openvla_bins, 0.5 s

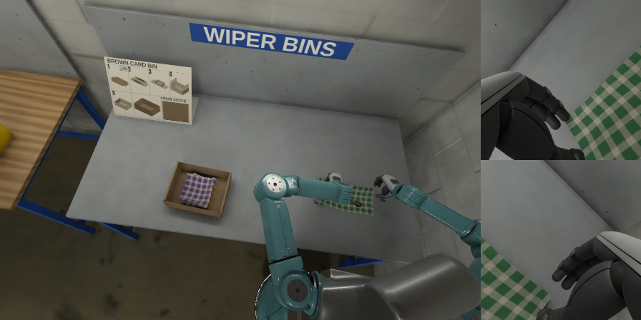R 622 135 1152, -6 47 88, 16 -87 47, 38, tips 15 20 124, 21 73 125, 4 73 125. L 399 128 1145, -6 47 88, -26 84 -47, 38, tips 15 -20 124, 21 -73 125, 4 -73 125. Base. Camera 1978, 5 -44 -90

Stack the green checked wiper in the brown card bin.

120 122 131 134 101 75 107 128 127 128 128 128 128 128 129 128 135 135 125 128 158 182 107 128 129 128 128 127 128 128 127 128 128 128 128
